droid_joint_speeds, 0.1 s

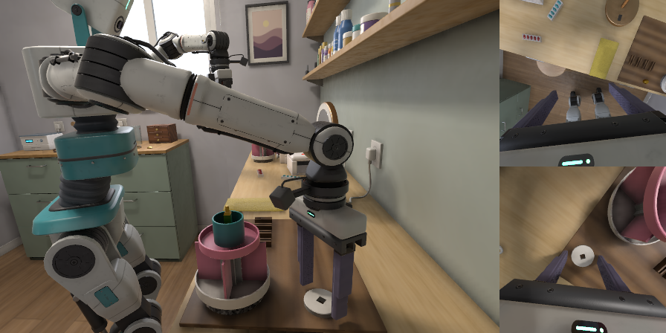R joints 84 68 -109 57 -78 69 -18, 450 -601 34, -1 0 -100, -9 100 0, 74. L joints 124 6 -110 83 -54 81 -112, 441 -12 291, 0 0 -100, 0 -100 0, 128. Torso joints 375. Base. Camera 228 -921 361, 30 92 -25, 94 -33 -5

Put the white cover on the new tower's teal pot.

[-0.10, -0.05, 0.01, -0.10, 0.05, -0.07, -0.05, 0.42, -0.01, -0.01, 0.00, -0.01, 0.00, 0.00, -0.01, 0.00, 0.000, 0.000, 0.000, 0.00]
